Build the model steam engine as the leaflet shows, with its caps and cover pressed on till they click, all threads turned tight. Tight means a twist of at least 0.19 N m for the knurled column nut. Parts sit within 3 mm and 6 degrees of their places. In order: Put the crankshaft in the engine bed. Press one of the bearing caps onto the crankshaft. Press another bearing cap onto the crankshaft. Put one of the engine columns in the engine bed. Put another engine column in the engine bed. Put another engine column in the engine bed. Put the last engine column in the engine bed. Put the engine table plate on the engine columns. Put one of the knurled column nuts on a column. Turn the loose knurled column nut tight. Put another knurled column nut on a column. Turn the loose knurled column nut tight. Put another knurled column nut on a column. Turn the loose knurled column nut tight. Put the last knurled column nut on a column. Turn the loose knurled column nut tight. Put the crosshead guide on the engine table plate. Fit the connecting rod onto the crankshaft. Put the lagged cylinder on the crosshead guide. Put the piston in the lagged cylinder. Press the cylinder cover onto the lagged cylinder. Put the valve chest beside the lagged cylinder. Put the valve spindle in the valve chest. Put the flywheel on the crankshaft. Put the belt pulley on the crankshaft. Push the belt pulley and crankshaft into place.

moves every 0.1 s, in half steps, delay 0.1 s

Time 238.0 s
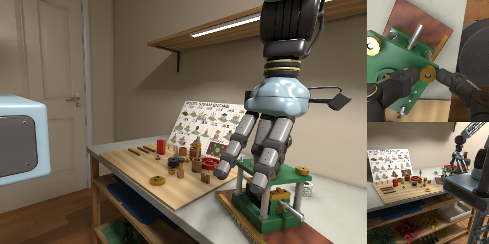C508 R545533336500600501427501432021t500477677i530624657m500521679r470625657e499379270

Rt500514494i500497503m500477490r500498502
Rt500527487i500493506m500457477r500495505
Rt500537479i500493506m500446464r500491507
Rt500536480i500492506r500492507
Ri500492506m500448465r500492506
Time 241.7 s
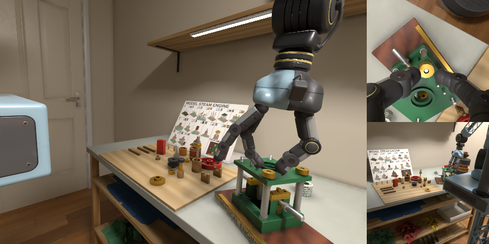C508 R545529336492600503405491531021t500477675i530599674m500521677r470603673e494374280

R500500500500390500500i500518488m500504501r500513491
R501502502500392500500i500514490r500512490
R501500502500404500500r500509492e522524467
R500502500502424499500t500499500i500505496
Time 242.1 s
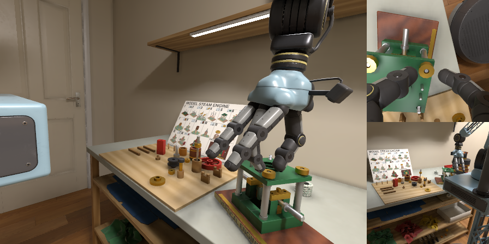C508 R545529336492600496412491454029t500473676i530621660m500525678r470619662e499379274

R499514498506458492500r500503497
R497524499510486486500
R496518499509498490500i500501499r500506495
hold
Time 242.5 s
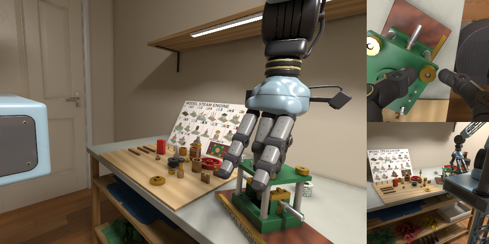C508 R545533336499600499428499431030t500472676i530624658m500526678r470618663e500381269

Rr500507493
Rr500503497
Rt500501501m500498500
Rt500504501m500495500
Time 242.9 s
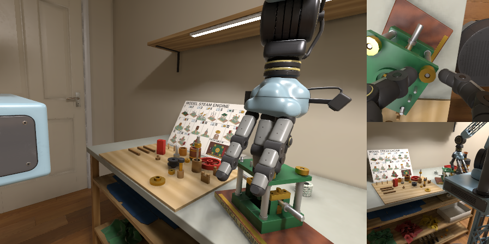C508 R545533336500600501427500431030t500472675i530625657m500526678r470622660e499380269

Rt500504500m500495500
Rt500505500m500495500
Rt500506500m500495500
Rm500500499
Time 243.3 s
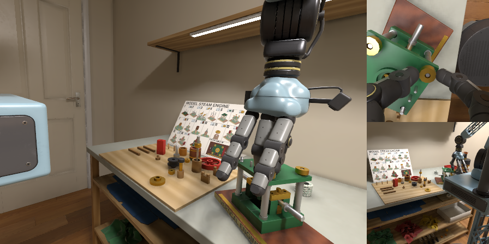C508 R545533336500600501427501431022t500476676i530625657m500521679r470621660e499380269

Rt500507497i500499501m500488495r500502498
Rt500521490i500494505m500466483r500499500
Rt500533482i500493506m500450469r500496503
Rt500536480i500492506m500447464r500494505
Ri500492506r500495504
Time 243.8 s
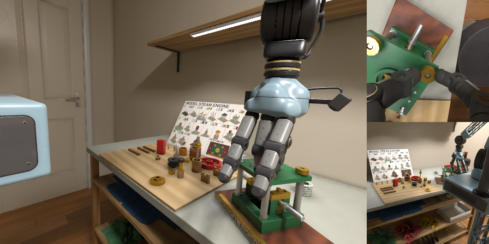C508 R545533336500600501428500431017t500479675i530619662m500519677r470615665e499380269

Ri500492506m500448465r500496503
Ri500492505r500496502
Ri500492505r500497502
Ri500492505r500498501
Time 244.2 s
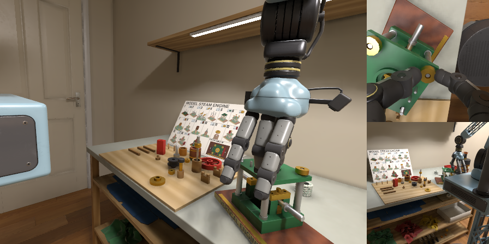C508 R545533336500600501428500431017t500479675i530609669m500519677r470609670e499381269

Ri500492505r500495503
Ri500492505r500496503
R498500501500508500500i500494503r500496502
R498500501500540500500
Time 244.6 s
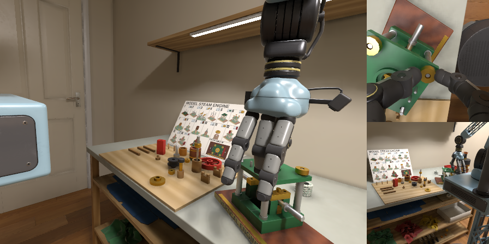C508 R545533336500600501427500431017t500479675i530600675m500519677r470605672e500381269

R498500501500570500500r500501499
R498500501500556500500i500498501r500498501
Ri500497501r500496502
hold
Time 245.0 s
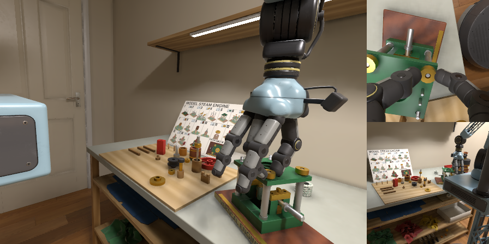C508 R545533336500600501409500459017t500479675i530597676m500519677r470603673e497378274

hold
Rt500519492i500501500m500470486r500499500
Rt500500499m500499500r500502499
Rt500499500m500500501
Rm500501500
Rt500501500
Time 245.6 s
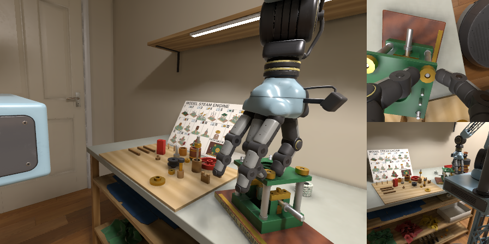C508 R545533336500600501409500460022t500476675i530596676m500521678r470601674e497377274

Rt500500499m500500499
Rt500496500i500502499m500504499r500501499
Rt500494500i500515491m500506499r500512493
Rt500493501i500517490m500506500r500516490
